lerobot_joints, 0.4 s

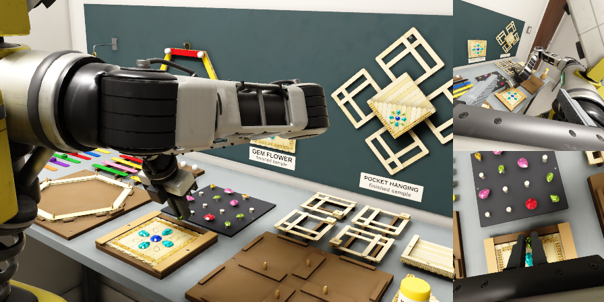R joints 82 30 -109 124 -134 86 115, 387 -97 854, 44 -10 -89, -23 -97 0, 12. L joints 10 51 62 134 -37 91 0, 208 250 1233, 30 -93 -22, -94 -33 12, 110. Torso joints 410. Base. Camera -388 -503 1288, 88 35 -32, 37 -93 2
{"right_j1.pos": 82.0, "right_j2.pos": 29.6, "right_j3.pos": -109.2, "right_j4.pos": 123.8, "right_j5.pos": -134.3, "right_j6.pos": 85.7, "right_j7.pos": 115.4, "right_grip.pos": 10, "left_j1.pos": 10.4, "left_j2.pos": 51.4, "left_j3.pos": 61.5, "left_j4.pos": 133.8, "left_j5.pos": -36.8, "left_j6.pos": 91.4, "left_j7.pos": 0.3, "left_grip.pos": 100, "t1.pos": 410.4, "forward.pos": 0.0, "left.pos": 0.0, "turn_left.pos": 0.0}

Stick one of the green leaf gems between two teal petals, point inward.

{"right_j1.pos": 75.3, "right_j2.pos": 23.5, "right_j3.pos": -103.0, "right_j4.pos": 120.5, "right_j5.pos": -127.8, "right_j6.pos": 102.6, "right_j7.pos": 142.0, "right_grip.pos": 7, "left_j1.pos": 10.4, "left_j2.pos": 51.4, "left_j3.pos": 61.5, "left_j4.pos": 133.8, "left_j5.pos": -36.8, "left_j6.pos": 91.4, "left_j7.pos": 0.3, "left_grip.pos": 100, "t1.pos": 410.5, "forward.pos": -0.1, "left.pos": 0.0, "turn_left.pos": 0.0}
